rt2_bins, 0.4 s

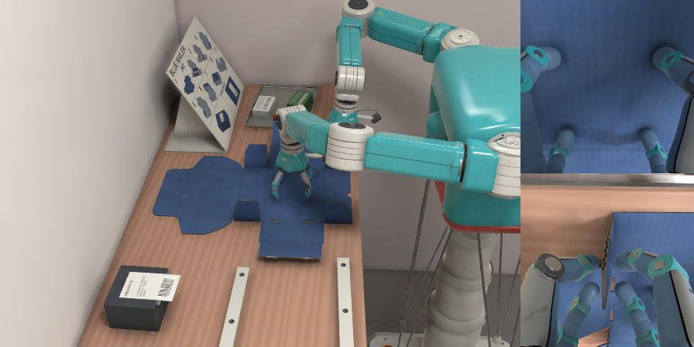R 358 -159 960, 11 0 -99, 70 71 8, 24, tips 0 -19 123, 19 0 123, 0 19 123, -20 0 123. L 482 -44 904, 1 0 -100, -71 70 -1, 100, tips 0 56 123, 57 0 123, 0 -57 123, -57 0 123. Base. Camera 411 1330 1928, 9 -81 -58, -100 -8 -4

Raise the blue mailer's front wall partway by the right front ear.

0 128 131 120 128 128 128 235 128 133 128 123 128 128 128 123 128 133 128 128 128 128 128 128 128 128 53 128 128 128 128 128 128 128 128 128 128 128 128 128 128 128
